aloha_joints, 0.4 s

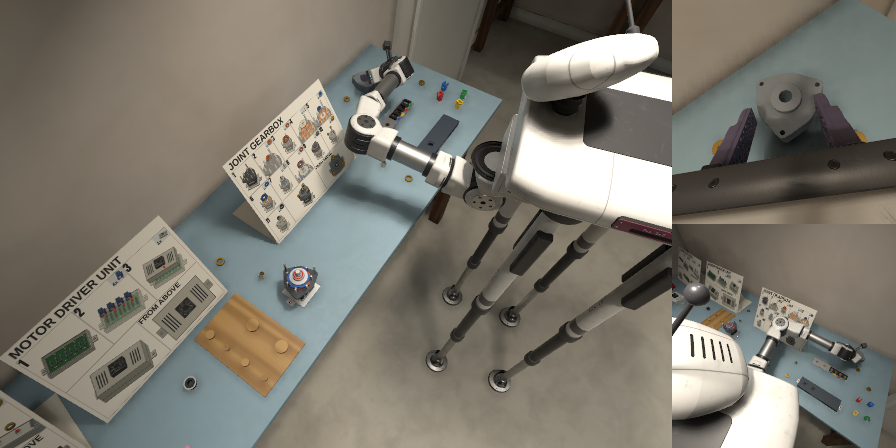R joints -2 99 96 102 132 60 -74, 712 -492 927, 59 -51 -63, -66 -75 0, 62. Torso joints 581. Base. Camera 371 776 1968, 19 -49 -85, -94 -35 -1
[-0.043, 1.730, 1.684, 1.775, 2.295, 1.039, -1.298, 0.57, 0.581, 0.000, 0.000, 0.000]

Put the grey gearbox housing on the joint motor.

[-0.031, 1.716, 1.693, 1.748, 2.308, 1.026, -1.292, 0.57, 0.581, 0.000, 0.000, 0.000]
